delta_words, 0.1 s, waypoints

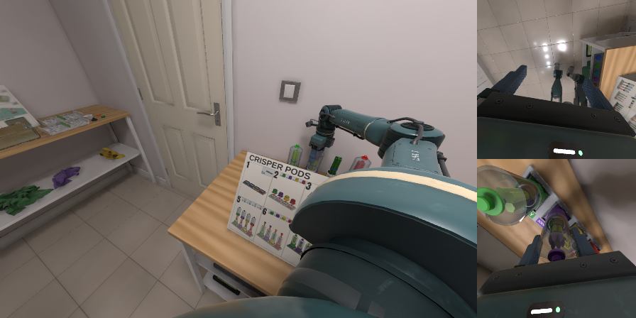R 357 424 601, 0 100 0, 78 0 63, 58. L -469 184 92, 0 100 0, 75 0 66, 110. Base. Head -41 36. Camera 569, 0 58 81, 100 0 0

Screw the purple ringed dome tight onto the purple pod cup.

R right 1 cw 26 close 5 L right 0 B500500500 E499500
